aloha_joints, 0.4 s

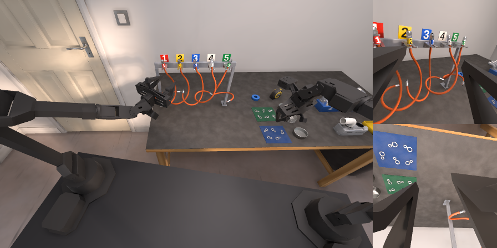R joints 29 -12 109 -1 67 -5, 370 -302 1036, 26 12 -96, -55 83 -4, 40. L joints 54 -13 130 -133 42 -44, 398 179 1140, 91 -41 6, -40 -91 -5, 66. Camera -130 13 1504, 65 11 -75, 16 -99 0
[0.939, -0.223, 2.273, -2.314, 0.738, -0.769, 0.99, 0.506, -0.209, 1.894, -0.019, 1.167, -0.080, 0.60]

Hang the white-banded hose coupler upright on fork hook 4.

[0.889, -0.314, 2.359, -2.392, 0.671, -0.738, 0.99, 0.506, -0.209, 1.894, -0.019, 1.167, -0.080, 0.60]
